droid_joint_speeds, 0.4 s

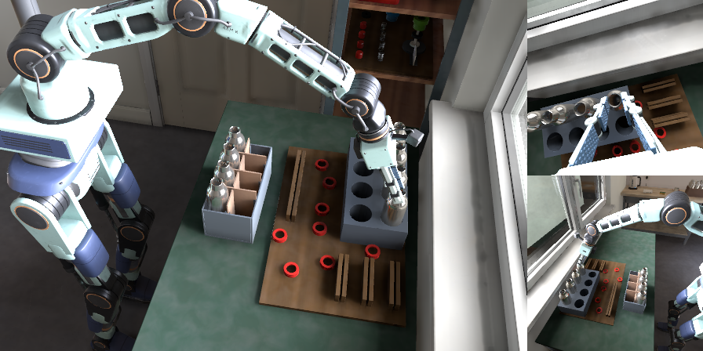R joints -6 64 -12 55 18 37 -11, 810 13 188, 42 2 -91, 5 -100 0, 28. Torso joints 453. Base. Camera 669 -811 1101, -13 65 -75, 98 21 1

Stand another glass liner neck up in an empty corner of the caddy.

[-0.01, -0.16, -0.03, -0.01, -0.03, 0.17, 0.03, 0.85, 0.000, 0.000, 0.000, 0.000]
